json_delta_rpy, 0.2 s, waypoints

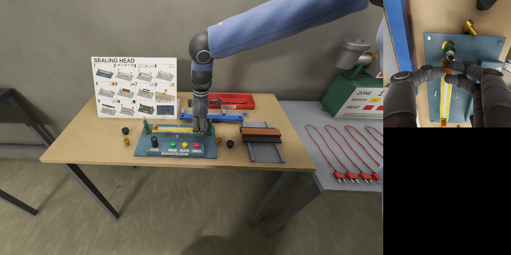R 681 -82 46, 0 0 -100, -99 12 0, 2, tips 0 -15 159, 15 13 160, -15 5 158. Base. Head -4 43. Camera 139 -10 572, 72 -5 -69, -7 -100 0

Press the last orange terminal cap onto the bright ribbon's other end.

{"arm": {"position": {"x": 0.0, "y": 0.8, "z": 0.3}, "grip": 0.00, "thumb": {"thumb_x": 0.0, "thumb_y": 0.5, "thumb_z": -0.5}, "index": {"index_x": 0.0, "index_y": -2.5, "index_z": -0.5}, "middle": {"middle_x": 0.0, "middle_y": -0.3, "middle_z": -0.2}}}
